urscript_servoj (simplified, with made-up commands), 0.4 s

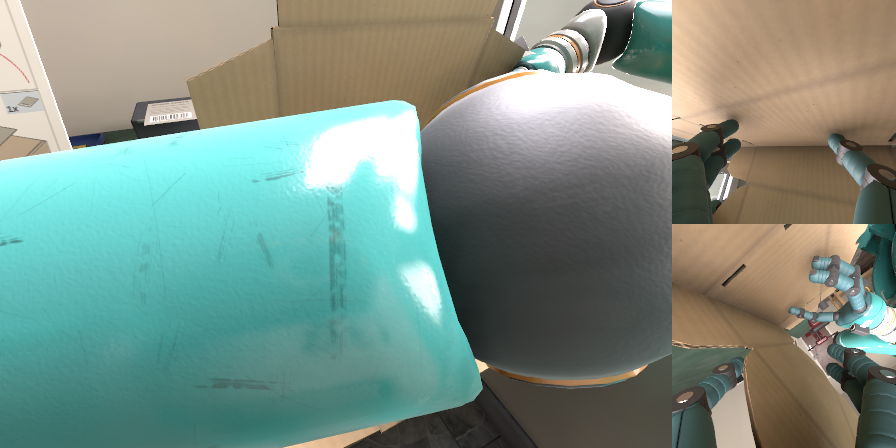R joints 23 56 -2 82 121 -88 -141, 426 -302 904, 4 91 -40, -83 26 50, 89, tips 0 -51 146, 12 55 147, -12 55 147. L joints 66 4 -81 102 9 -82 -11, 354 -206 822, 59 -41 -70, 52 85 -7, 97, tips 0 58 146, 12 -57 147, -12 -56 147. Torso joints 470. Base. Head -27 38. Camera 184 -39 1034, 70 -36 -62, -45 -89 0
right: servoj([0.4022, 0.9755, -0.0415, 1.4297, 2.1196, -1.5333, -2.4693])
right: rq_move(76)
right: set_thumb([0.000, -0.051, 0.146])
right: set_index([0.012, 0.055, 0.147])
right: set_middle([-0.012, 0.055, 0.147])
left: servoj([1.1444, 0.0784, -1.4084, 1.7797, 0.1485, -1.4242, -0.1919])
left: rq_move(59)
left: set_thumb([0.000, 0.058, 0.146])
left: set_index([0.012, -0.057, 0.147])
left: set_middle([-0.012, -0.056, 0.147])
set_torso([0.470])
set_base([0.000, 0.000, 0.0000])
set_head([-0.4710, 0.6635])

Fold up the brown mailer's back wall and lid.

right: servoj([0.5313, 1.1058, -0.0925, 1.2512, 2.0807, -1.6296, -2.2393])
right: rq_move(68)
right: set_thumb([0.000, -0.055, 0.145])
right: set_index([0.012, 0.055, 0.146])
right: set_middle([-0.012, 0.055, 0.146])
left: servoj([1.1123, 0.1377, -1.2914, 1.8947, 0.2362, -1.4092, -0.1606])
left: rq_move(103)
left: set_thumb([0.000, 0.045, 0.145])
left: set_index([0.012, -0.046, 0.146])
left: set_middle([-0.012, -0.046, 0.146])
set_base([0.000, 0.000, 0.0002])
